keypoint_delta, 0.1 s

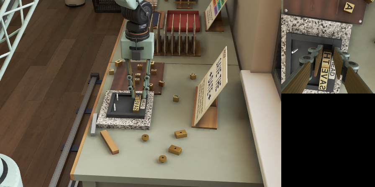R -26 868 1463, 0 100 0, 100 0 -10, 29. Base. Camera 923, -1 51 86, 100 2 0

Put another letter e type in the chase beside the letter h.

R500495500494501501506501500 B500500500
